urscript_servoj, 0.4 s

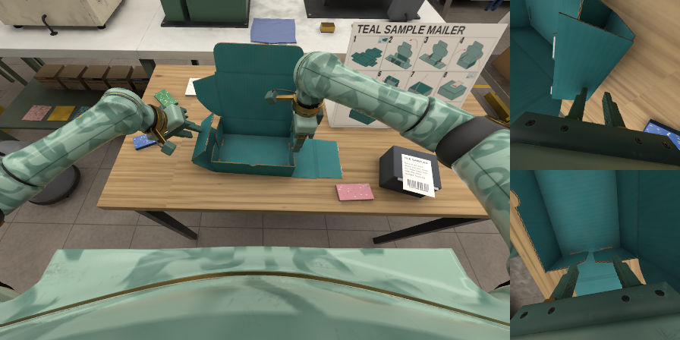R joints 67 29 -71 98 104 -117 14, 464 -118 936, 2 2 -100, 100 -1 2, 63. L joints 42 50 -51 111 76 -69 -98, 496 189 928, 42 -41 -81, -15 85 -51, 29. Torso joints 371. Base. Head 0 62. Camera 116 1 1388, 47 0 -88, 0 -100 0
servoj([1.1642, 0.5046, -1.2464, 1.7125, 1.8223, -2.0457, 0.2384]) # right
rq_move(110) # right
servoj([0.7255, 0.8813, -0.8816, 1.9337, 1.3219, -1.2098, -1.7045]) # left
rq_move(188) # left
set_torso([0.371])
set_base([0.000, 0.000, 0.0000])
set_head([-0.0020, 1.0813])

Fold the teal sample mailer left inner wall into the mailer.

servoj([1.1473, 0.4977, -1.2478, 1.6858, 1.8106, -2.0362, 0.2158]) # right
rq_move(107) # right
servoj([0.7467, 0.7921, -0.9249, 1.9991, 1.1251, -1.2465, -1.7227]) # left
set_head([-0.0043, 1.0797])
